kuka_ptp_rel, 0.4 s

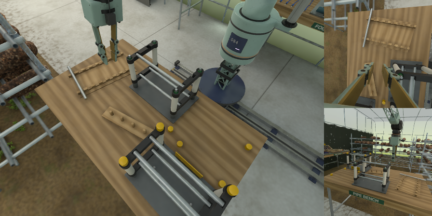R joints 17 46 73 3 50 -103, 983 -269 266, 18 -1 -98, -98 9 -18, 34. Torso joints 150. Camera 1248 312 777, -39 -36 -85, -69 72 1

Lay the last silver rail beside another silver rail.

PTP_REL {A1 3.58, A2 8.53, A3 -14.57, A4 0.09, A5 4.91, A6 -1.14}
